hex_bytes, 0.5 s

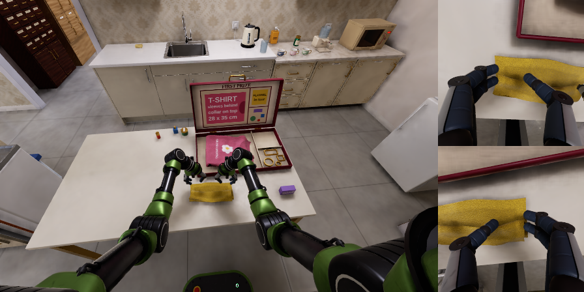R 40 866 490, 0 100 0, 100 0 5, 42, tips 0 -30 146, 12 29 146, -12 29 146. L -133 865 491, 1 100 0, 100 -1 9, 42, tips 0 30 146, 12 -29 147, -12 -29 147. Base. Head -6 49. Camera 937, 0 75 66, 100 0 0

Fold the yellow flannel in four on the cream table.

84B7FF99A800800800AA580080080080080080080080080080181399B800800800AA1800800800800800800800800800800800800800800
